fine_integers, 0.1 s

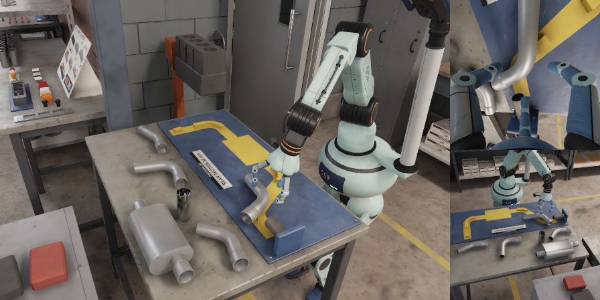R 496 174 85, 19 -16 -97, -71 66 -25, 85, tips 0 -50 147, 44 25 147, -44 25 147. Base. Camera 1051 836 748, -43 -73 -53, -87 48 4
49643,17362,8522,-12061,27548,-3359,8512,0,-5039,14682,4399,2515,14685,-4388,2521,14694,0,0,0

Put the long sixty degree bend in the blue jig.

49938,17040,6681,-12120,27520,-3355,7728,0,-4561,14681,4010,2321,14685,-3999,2328,14694,7,-5,0
